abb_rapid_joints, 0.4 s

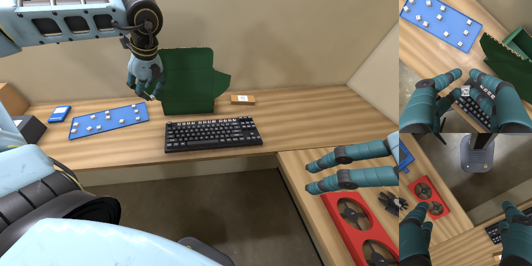R joints 118 51 -72 127 129 -108 -4, 284 -151 1255, 0 0 -100, 0 100 0, 112, tips 19 -66 131, 19 66 131, -19 66 131, -19 -66 131. L joints -27 121 40 113 -78 95 23, 428 354 1188, 8 30 -95, 96 -28 -1, 10, tips 19 13 131, 19 -13 131, -19 -14 131, -19 14 131. Torso joints 779. Base. Camera 123 33 1475, 58 27 -77, 42 -91 0
T_ROB_R: MoveAbsJ [117.6,51.0,-72.4,127.3,129.2,-108.2,-4.5], vmax, fine, tool0;
T_ROB_R: g_MoveTo 111.7;
T_ROB_R: Set_thumb [18.6,-65.9,131.1];
T_ROB_R: Set_index [18.6,65.8,131.2];
T_ROB_R: Set_middle [-18.6,65.7,131.2];
T_ROB_R: Set_ring [-18.6,-65.7,131.2];
T_ROB_L: MoveAbsJ [-26.5,120.7,39.9,113.1,-77.7,95.3,22.8], vmax, fine, tool0;
T_ROB_L: g_MoveTo 10.2;
T_ROB_L: Set_thumb [18.6,13.3,131.0];
T_ROB_L: Set_index [18.6,-13.1,131.1];
T_ROB_L: Set_middle [-18.6,-13.8,131.1];
T_ROB_L: Set_ring [-18.6,13.8,131.3];
Set_torso [779.5];
Set_base [0.0,0.0,0.0];

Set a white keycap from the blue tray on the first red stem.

T_ROB_R: MoveAbsJ [117.7,51.0,-72.3,127.3,129.4,-108.2,-4.4], vmax, fine, tool0;
T_ROB_R: Set_thumb [18.6,-65.8,131.2];
T_ROB_R: Set_index [18.6,65.7,131.2];
T_ROB_L: MoveAbsJ [-46.5,138.1,39.0,99.8,-69.2,84.8,62.8], vmax, fine, tool0;
T_ROB_L: Set_thumb [18.6,13.7,131.2];
T_ROB_L: Set_index [18.6,-13.5,131.2];
T_ROB_L: Set_middle [-18.6,-11.1,130.3];
T_ROB_L: Set_ring [-18.6,10.9,129.3];
Set_base [0.1,0.1,0.0];
